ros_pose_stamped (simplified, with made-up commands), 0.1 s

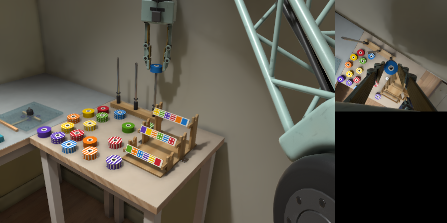R 737 -648 259, -1 0 -100, -91 -42 0, 50. Base. Camera 100 252 596, 48 -76 -44, -83 -56 7
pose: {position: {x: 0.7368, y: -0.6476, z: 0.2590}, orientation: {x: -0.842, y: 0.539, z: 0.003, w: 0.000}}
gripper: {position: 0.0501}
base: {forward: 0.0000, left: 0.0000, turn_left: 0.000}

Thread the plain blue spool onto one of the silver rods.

pose: {position: {x: 0.7368, y: -0.6476, z: 0.2330}, orientation: {x: -0.842, y: 0.539, z: 0.002, w: 0.000}}
gripper: {position: 0.0456}
base: {forward: 0.0000, left: -0.0001, turn_left: 0.000}
